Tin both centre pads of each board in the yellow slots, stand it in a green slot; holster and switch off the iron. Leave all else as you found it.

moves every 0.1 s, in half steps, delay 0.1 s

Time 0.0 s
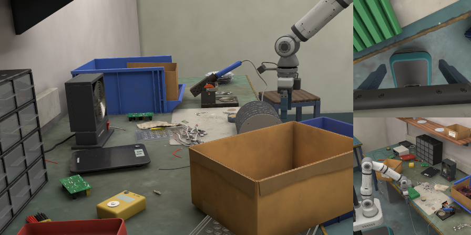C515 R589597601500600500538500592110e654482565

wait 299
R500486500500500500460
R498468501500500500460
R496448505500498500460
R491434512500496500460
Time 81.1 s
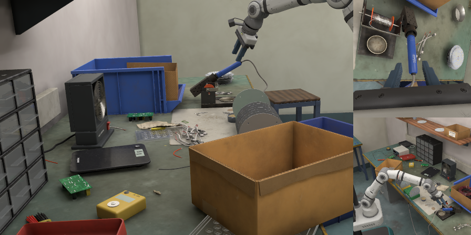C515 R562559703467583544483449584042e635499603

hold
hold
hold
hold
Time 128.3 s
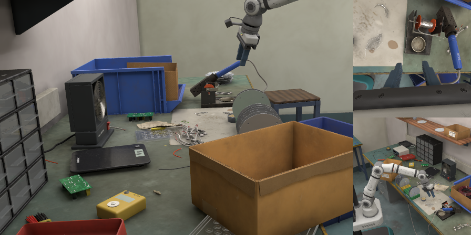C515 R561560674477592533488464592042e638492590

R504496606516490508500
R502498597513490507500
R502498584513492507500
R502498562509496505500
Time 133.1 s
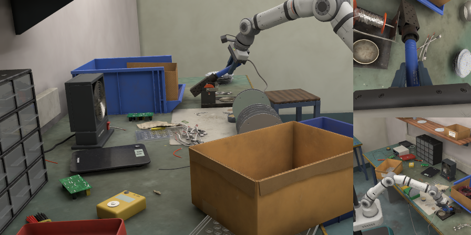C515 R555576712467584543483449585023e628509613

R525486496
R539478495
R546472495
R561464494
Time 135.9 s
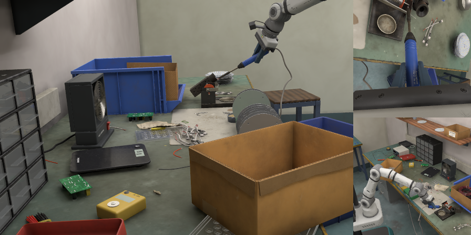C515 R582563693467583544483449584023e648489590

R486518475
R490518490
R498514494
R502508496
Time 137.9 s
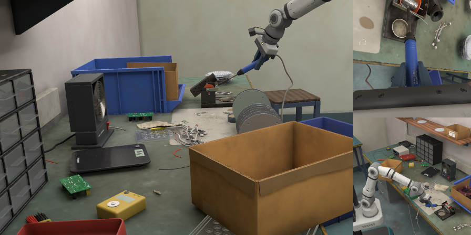C515 R579568685467583544484449585023e648488587

R499500496
R499500496
R501498494
hold
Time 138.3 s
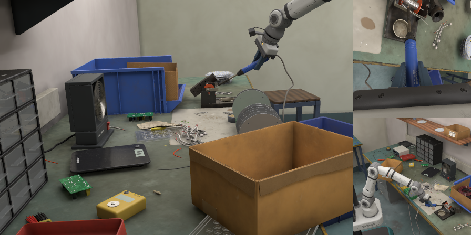C515 R579568684467583544484449585023e648488586

hold
R500500500
hold
hold
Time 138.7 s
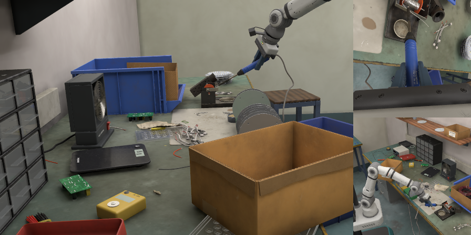C515 R579568684467584544483449585023e648488586

hold
hold
R499490498
R501480494
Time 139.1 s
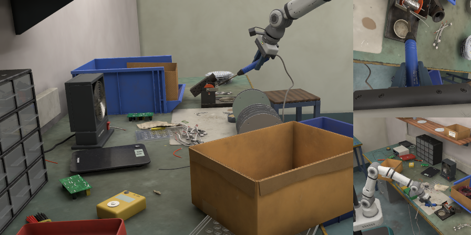C515 R579568684467584544483449585023e648488586

R512468483
R525462473
R537460463496494498500
R544462459491488495500
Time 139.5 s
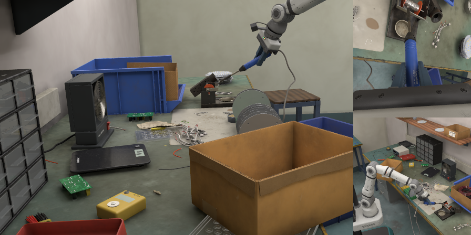C515 R582562681467584543483449585023e651486582

R547468456487482493500
R549472455484478492500
R547476456482476493500
R546478455484476492500
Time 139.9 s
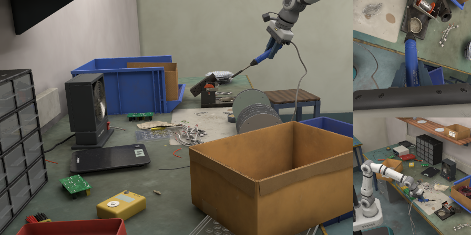C515 R591555671466589532470458586023e658483575

R543480454483476491500
R540482454483476491500
R537486453483476491500
R534486449484478492500
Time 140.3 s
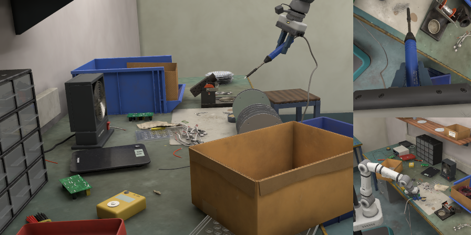C515 R601551661467593515453470583023e662482571

R528488445484478492500
R523492442484478492500
R517498437484480492500
R509502430487480493500
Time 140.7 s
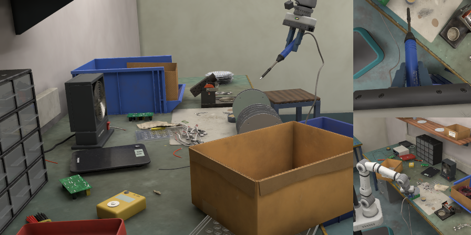C515 R607549650471596498438483577023e664481568

R500506422488482494500
R492508418488486494500
R485512415489488496500
R481516413492488496500
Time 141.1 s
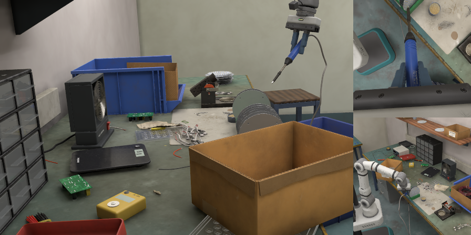C515 R607551631478596485428494569023e667481560

R477520409493490498500
R476522407493492498500
R473524407
R470526409496496498500
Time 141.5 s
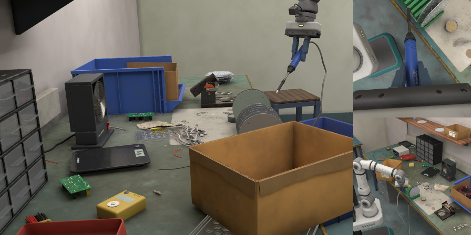C515 R602555611481596479423498564023e672481553

R475524416
R478522429497498500500
R482514448
R489508466
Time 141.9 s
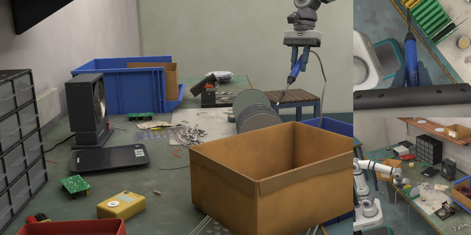C515 R597560596482596478422500562023e676481551

R495504484
R498500494500498500500
hold
hold
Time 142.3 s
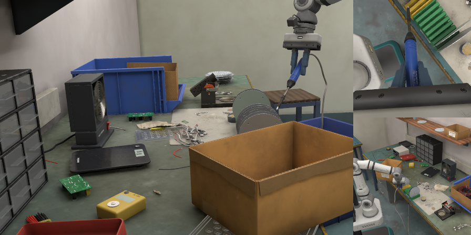C515 R595562591482596477421500562023e677481551

hold
hold
hold
hold
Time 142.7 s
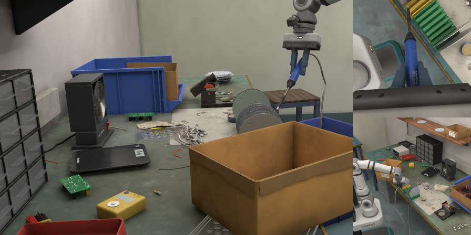C515 R595562591482596477421500562023e677481551

hold
hold
hold
hold
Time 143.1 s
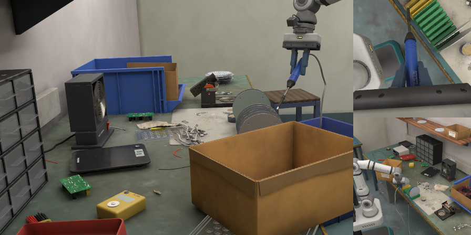C515 R595561591482596477421500562023e677481551

hold
hold
hold
hold
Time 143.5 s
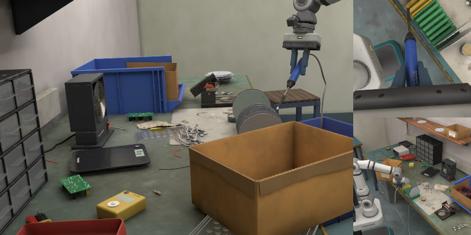C515 R595561591482596477421500562023e677481551

hold
R488504494
R470508488
R453514478
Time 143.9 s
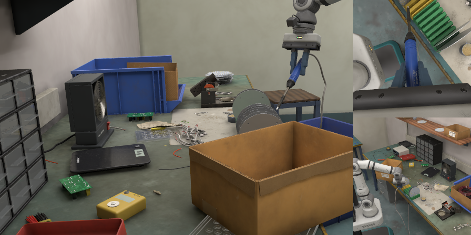C515 R594562590482596477421500562023e676481552

R445518474
R448518475
R457514477
R473510481
